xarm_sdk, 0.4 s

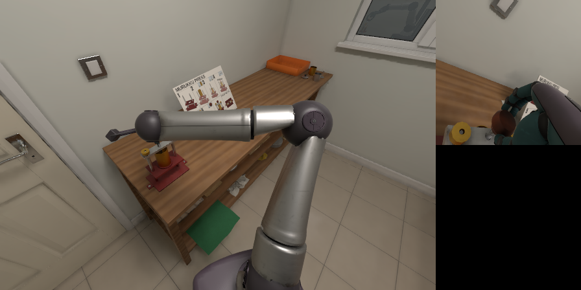R 558 230 236, 31 1 -95, 94 10 31, 35, tips 16 21 124, 25 71 125, 6 70 125, -10 43 56, -22 42 50. Base. Camera 22 133 650, 70 -19 -68, -26 -97 0
arm.set_servo_cartesian([558.5, 229.7, 235.9, 161.7, 1.0, 95.7])
arm.set_gripper_position(308)
arm.move_thumb(15.8, 21.1, 124.0)
arm.move_index(24.7, 71.3, 125.1)
arm.move_middle(6.3, 70.3, 125.0)
arm.move_ring(-9.8, 42.8, 56.0)
arm.move_little(-21.9, 41.7, 50.5)
base.move(0.0, 0.0, 0.0)

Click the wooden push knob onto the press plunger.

arm.set_servo_cartesian([558.5, 229.7, 229.2, 161.7, 1.0, 95.7])
arm.set_gripper_position(177)
arm.move_thumb(17.1, 42.9, 118.6)
arm.move_index(22.7, 57.8, 121.5)
arm.move_middle(5.3, 59.1, 121.7)
arm.move_ring(-9.9, 43.0, 56.0)
arm.move_little(-21.3, 41.3, 50.7)
base.move(0.1, 0.2, 0.0)
